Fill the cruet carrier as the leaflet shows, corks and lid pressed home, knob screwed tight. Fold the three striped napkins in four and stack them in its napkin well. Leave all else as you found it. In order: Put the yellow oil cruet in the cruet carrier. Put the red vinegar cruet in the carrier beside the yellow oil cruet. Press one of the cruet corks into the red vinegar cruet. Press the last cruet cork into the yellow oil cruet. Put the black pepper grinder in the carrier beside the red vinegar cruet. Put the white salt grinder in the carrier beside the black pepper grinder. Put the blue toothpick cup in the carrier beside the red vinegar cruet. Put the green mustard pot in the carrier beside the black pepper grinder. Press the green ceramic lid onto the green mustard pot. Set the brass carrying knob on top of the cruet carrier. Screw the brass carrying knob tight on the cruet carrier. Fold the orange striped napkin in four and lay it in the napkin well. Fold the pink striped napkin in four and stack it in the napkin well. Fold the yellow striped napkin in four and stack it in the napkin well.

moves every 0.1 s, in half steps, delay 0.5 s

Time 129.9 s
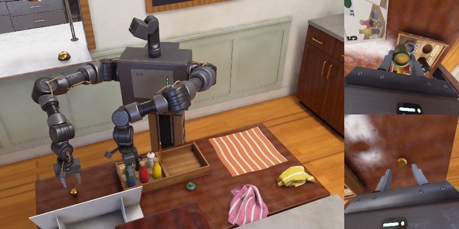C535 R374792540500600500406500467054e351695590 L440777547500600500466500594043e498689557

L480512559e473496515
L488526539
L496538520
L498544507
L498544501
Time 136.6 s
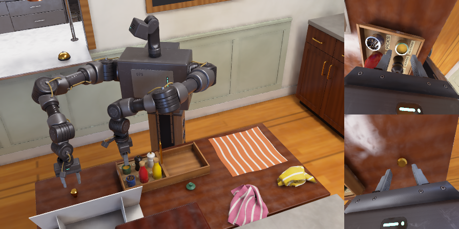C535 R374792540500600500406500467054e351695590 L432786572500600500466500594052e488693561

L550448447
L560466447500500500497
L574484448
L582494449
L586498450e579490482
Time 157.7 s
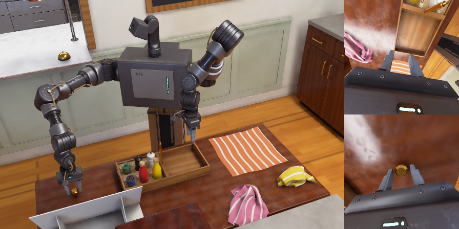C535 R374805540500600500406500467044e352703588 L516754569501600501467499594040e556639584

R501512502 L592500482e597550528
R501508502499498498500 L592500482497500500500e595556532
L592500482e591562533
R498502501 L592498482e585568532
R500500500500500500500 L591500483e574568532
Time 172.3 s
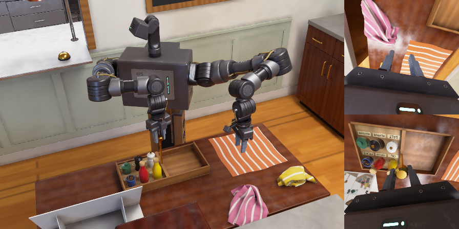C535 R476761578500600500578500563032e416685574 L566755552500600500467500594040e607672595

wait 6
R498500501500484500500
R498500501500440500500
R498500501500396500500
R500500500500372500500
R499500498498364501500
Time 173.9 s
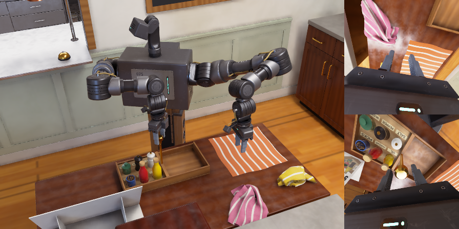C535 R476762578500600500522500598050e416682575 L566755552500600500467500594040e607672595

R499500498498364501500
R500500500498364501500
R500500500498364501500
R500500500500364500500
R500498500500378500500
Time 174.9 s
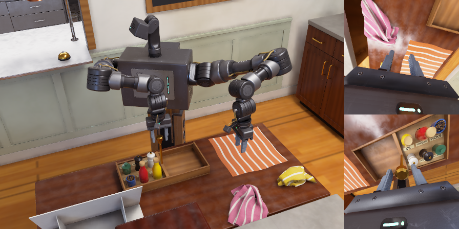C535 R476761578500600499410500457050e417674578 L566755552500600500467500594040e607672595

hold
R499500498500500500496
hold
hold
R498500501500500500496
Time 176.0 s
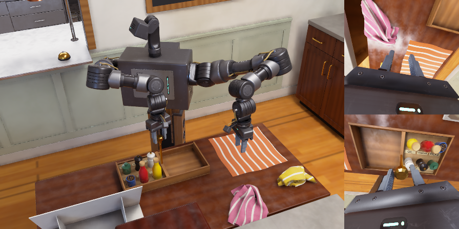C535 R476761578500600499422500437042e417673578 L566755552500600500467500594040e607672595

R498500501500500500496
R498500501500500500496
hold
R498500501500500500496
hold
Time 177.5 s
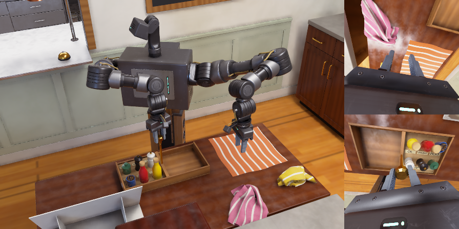C535 R476761578500600499420500440033e417673578 L566755552500600500467500594040e607672595

R500500500500534500500
R500500500500534500500
R500500500500534500500
R500500500500536500500
R500500500500536500500
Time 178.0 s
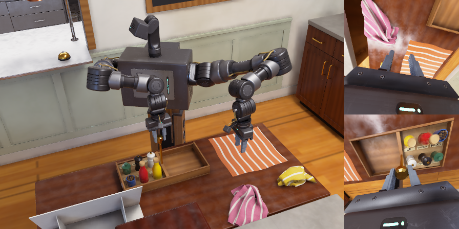C535 R476761578500600499406500465033e417675578 L566755552500600500467500594040e607672595

R500500500499534498500
R500500500499534498500
R500500500500534500500
R500500500502536499500
R500500500502536499500
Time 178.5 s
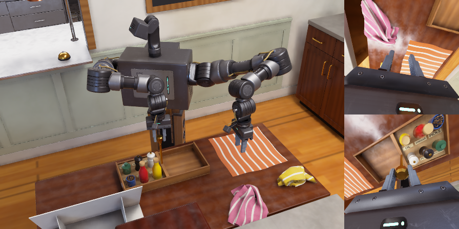C535 R476761578500600499400500494033e417677577 L566755552500600500467500594040e607672595

R500500500500534500500
R500500500499530498500
R500500500499520498505
hold
hold
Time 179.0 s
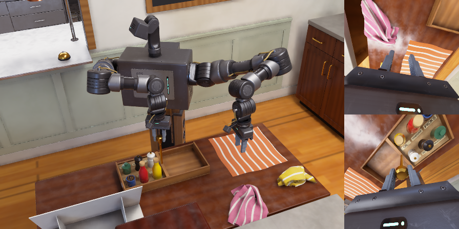C535 R476761578500600499403500523033e417678576 L566755552500600500467500594040e607672595

hold
hold
R500500500500508500500
R500500500500536500500
R498500501500566500500
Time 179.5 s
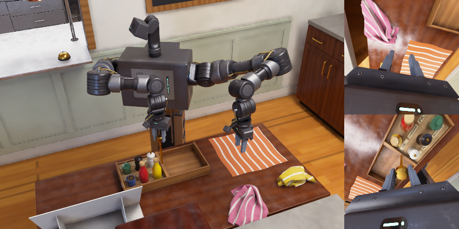C535 R475761578500600499407500537032e416679576 L566755552500600500467500594040e607672595

R498500501499584498500
R498500501500586497500
R500500503500586497500
R500500503500586497500
R500500503499586498500
R500500500499586498500
R500498500499584498500
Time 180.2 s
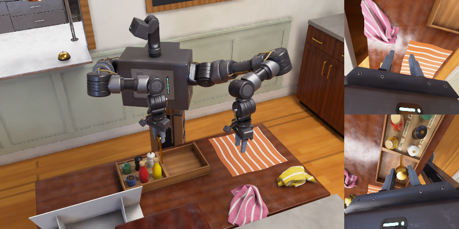C535 R475761578500600499430500572032e416681575 L566755552500600500467500594040e607672595

R500498500499586498500
R500498500499586498500
R500498500499586498500
R500498500499586498500
R500498500499564498500
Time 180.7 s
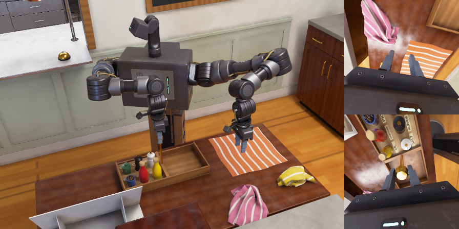C535 R475762579500600500494500600032e416684574 L566755552500600500467500594040e607672595

hold
hold
R500498500500502500500
hold
hold
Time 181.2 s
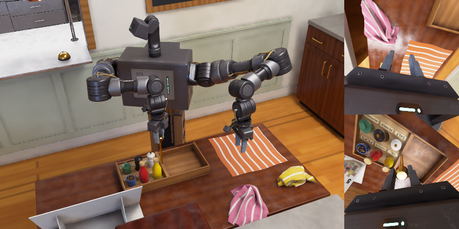C535 R475762579500600500560500580032e416685574 L566755552500600500467500594040e607672595

R500500500500500500518
hold
hold
hold
hold
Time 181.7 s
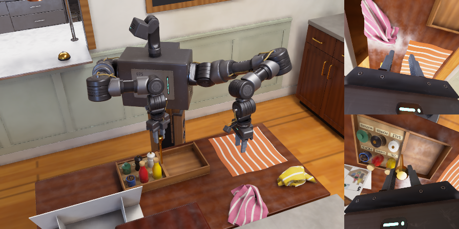C535 R475762579500600500566500575032e416685574 L566755552500600500467500594040e607672595

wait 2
R498500501500484500500
R500500500500440500500
R500500500500396500500
R500500500498370501500
R500500500498366501500
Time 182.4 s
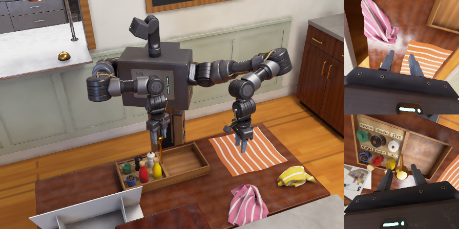C535 R475762579500600500566500575050e416685574 L566755552500600500467500594040e607672595

R500498500498364501500
R500498500501364502500
R500500500501362502500
R500500500500364500500
R500500500500364500500
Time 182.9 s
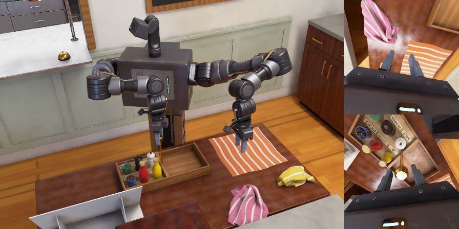C535 R475762579500600499494501600050e416682575 L566755552500600500467500594040e607672595

R500500500498364501500
R500500500498364501500
R500498500500364500500
R500500500500364500500
R499498498500380500500
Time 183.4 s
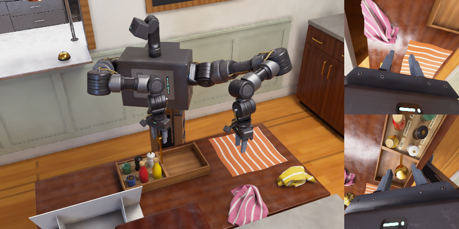C535 R476762579500600499407500538050e417678576 L566755552500600500467500594040e607672595

R499500498500424500500
R500500500500468500500
hold
hold
hold
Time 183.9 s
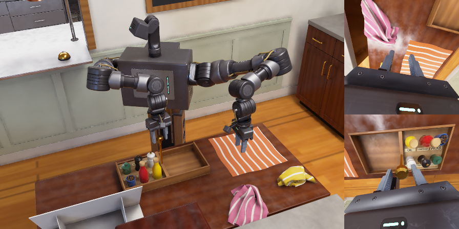C535 R476762579500600499424499435050e417674578 L566755552500600500467500594040e607672595

R498498501500502500496
hold
R498500501500500500500
R500500500500500500496
hold
R500500500500500500496
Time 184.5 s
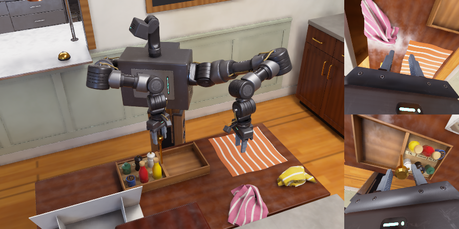C535 R476762579500600499434499425050e417673578 L566755552500600500467500594040e607672595

hold
R500500500500500500496
hold
R500500500500500500496
hold
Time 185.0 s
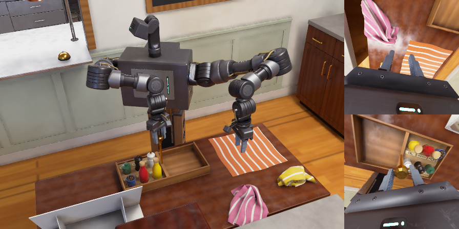C535 R476762579500600499434499425038e417673578 L566755552500600500467500594040e607672595

R498500501500500500496
hold
R498500501500500500496
hold
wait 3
R500500500500510500500
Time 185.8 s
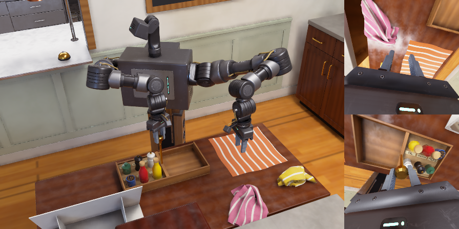C535 R476762578500600499434499425032e417673578 L566755552500600500467500594040e607672595

R500500500500540500500
R498500501500570500500
R498500501500586500500
R498500501500590500500
R500500500499590498500
R500500500499590498500
R500500500500590497500
R500500500502590499500
R500500500502590499500
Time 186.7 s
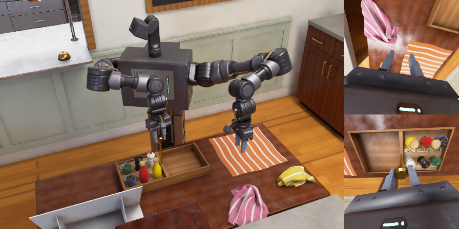C535 R476762578500600499408499461032e417676577 L566755552500600500467500594040e607672595

R500500500499590498500
R500500500499590498500
R500500500499590498500
R500500500500590497500
R500500500500592497500
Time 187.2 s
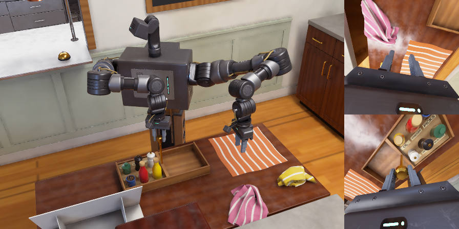C535 R476762578499600499406500534032e417680576 L566755552500600500467500594040e607672595

R500500500500592497500
R500500500499590498500
R500500500499590498500
R500500500499590498500
R500500500499592498500
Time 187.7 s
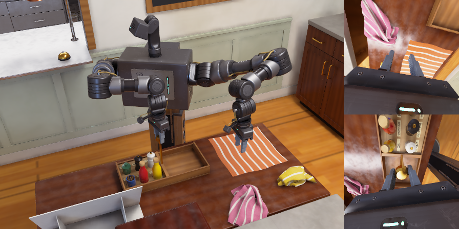C535 R475762579499600499454500589032e417683575 L566755552500600500467500594040e607672595

R500500500499590498500
R500500500500580500500
R500500500500550500500
R500500500500522500500
hold
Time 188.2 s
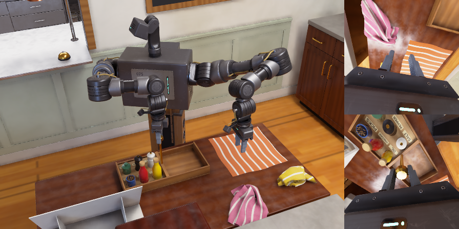C535 R475762579500600500527500596032e416685574 L566755552500600500467500594040e607672595

hold
R500500500500500500518
hold
hold
hold
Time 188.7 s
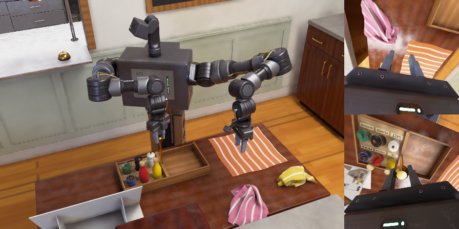C535 R475762579500600500566500575032e416685574 L566755552500600500467500594040e607672595

hold
hold
R498500501500486500500
R498500501500440500500
R500500500500396500500
R500500500500370500500
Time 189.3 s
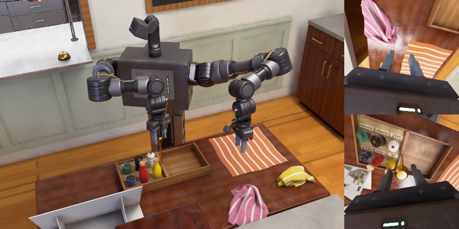C535 R476762579500600500566500575050e416685574 L566755552500600500467500594040e607672595

R500500500498366501500
R500498500498364501500
R500498500498364501500
R498500501501364502500
R497500500500364500500
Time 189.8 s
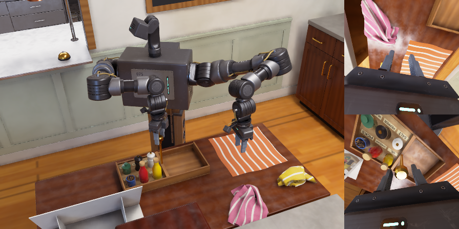C535 R476762579500600500516500599050e416683575 L566755552500600500467500594040e607672595

R499500498500364500500
R499500498498364501500
R503500500498364501500
R501498502498364501500
R501500502500362500500
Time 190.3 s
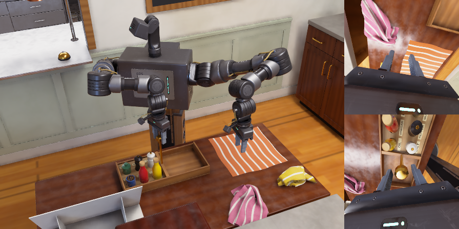C535 R476762579500600499418500558050e417679576 L566755552500600500467500594040e607672595

R498498501500378500500
R497500500500424500500
R500500500500468500500
R500500500
hold
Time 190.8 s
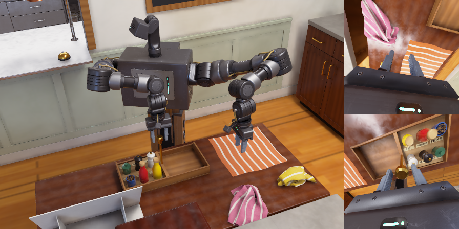C535 R476762579500600498413500451050e417675578 L566755552500600500467500594040e607672595

hold
hold
R500500500500500500496
hold
R500500500
R498500501500500500496
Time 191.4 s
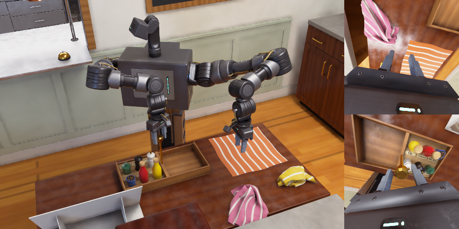C535 R476762579501600499434499425050e417673578 L566755552500600500467500594040e607672595

hold
R498500501500500500496
R500500500
R500500500500500500496
hold
R500500500500500500496
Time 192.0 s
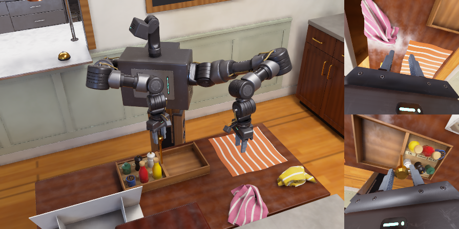C535 R476762579501600499434499425042e417673578 L566755552500600500467500594040e607672595

hold
R500498500500500500496
hold
R500500500500500500496
hold
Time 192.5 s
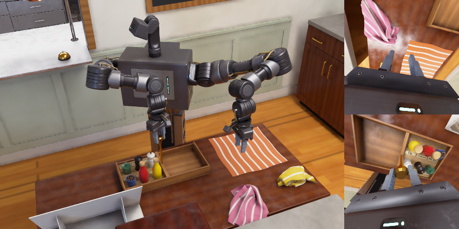C535 R476762579501600499434499425033e417673578 L566755552500600500467500594040e607672595

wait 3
R500500500500510500500
R500500500500540500500
R500500500500570500500
R500500500500588500500
R500500500500590500500
R500500500500590500500
R500500500500590497500
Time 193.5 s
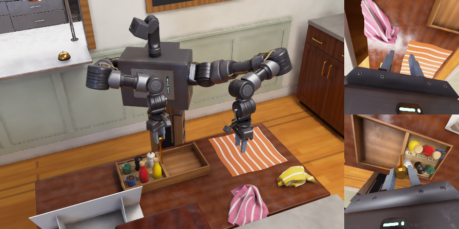C535 R476762579501600499431499428032e417674578 L566755552500600500467500594040e607672595

R500500500500592497500
R500500500500592497500
R500500500500590500500
R500500500502590499500
R500500500500590497500
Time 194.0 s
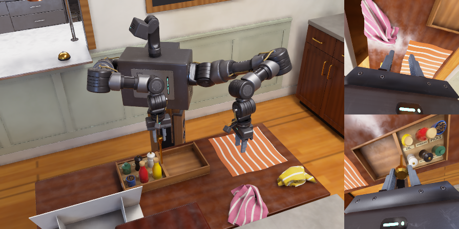C535 R476762579500600498401500490032e417678577 L566755552500600500467500594040e607672595

R500500500499590498500
R500500500499590498500
R500500500499590498500
R500500500499590498500
R500500500500590497500
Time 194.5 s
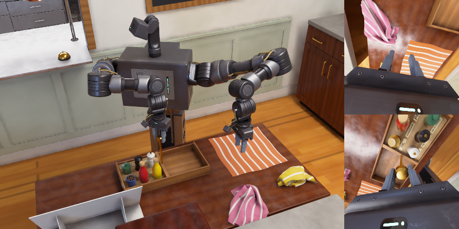C535 R476762579499600499420500561032e417681575 L566755552500600500467500594040e607672595

R500500500499590498500
R500500500499590498500
R500500500499590498500
R500500500499590498500
R500500500499582498500
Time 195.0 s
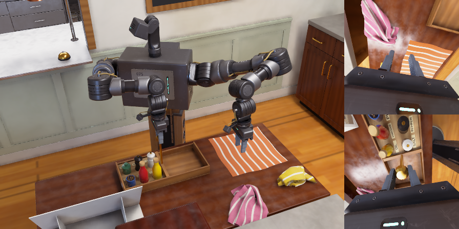C535 R476762579499600500482500598032e417684574 L566755552500600500467500594040e607672595

R500500500500552500500
hold
hold
R500500500500500500518
hold
